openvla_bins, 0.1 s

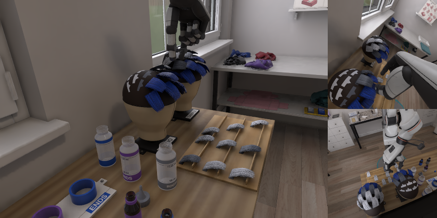R 44 -176 723, -10 95 30, 50 -21 84, 23, tips 22 36 176, 22 96 178, 9 63 94, -14 60 81, -32 59 74. Base. Camera 449, -4 -92 -39

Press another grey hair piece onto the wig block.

141 140 127 133 132 124 46 128 128 128 128 129 128 128 128 129 128 128 127 128 128 128 128 128 128
